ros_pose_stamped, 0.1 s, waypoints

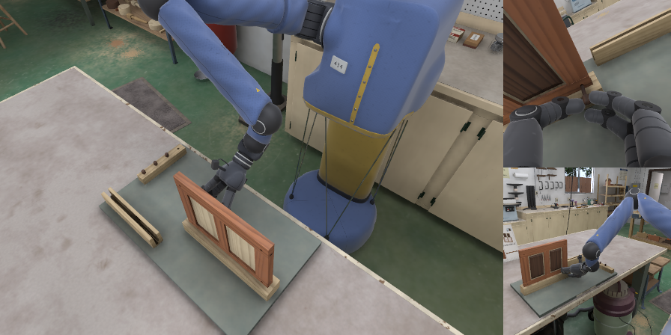R 809 -92 63, 83 -7 -55, -32 -87 -38, 2, tips 0 -15 159, 15 12 161, -15 7 159. Base. Camera 1107 356 890, -48 -42 -77, -63 77 -3
pose: {position: {x: 0.8087, y: -0.0919, z: 0.0628}, orientation: {x: -0.846, y: 0.241, z: -0.465, w: 0.094}}
gripper: {position: 0.0018}
thumb: {thumb_x: 0.0000, thumb_y: -0.0151, thumb_z: 0.1592}
index: {index_x: 0.0152, index_y: 0.0117, index_z: 0.1606}
middle: {middle_x: -0.0152, middle_y: 0.0067, middle_z: 0.1587}
base: {forward: 0.0000, left: 0.0000, turn_left: 0.000}

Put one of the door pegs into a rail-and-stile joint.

pose: {position: {x: 0.8122, y: -0.0924, z: 0.0614}, orientation: {x: -0.846, y: 0.240, z: -0.466, w: 0.098}}
gripper: {position: 0.0000}
thumb: {thumb_x: 0.0000, thumb_y: -0.0127, thumb_z: 0.1582}
index: {index_x: 0.0152, index_y: 0.0053, index_z: 0.1576}
middle: {middle_x: -0.0152, middle_y: 0.0070, middle_z: 0.1589}
base: {forward: -0.0001, left: -0.0001, turn_left: 0.000}
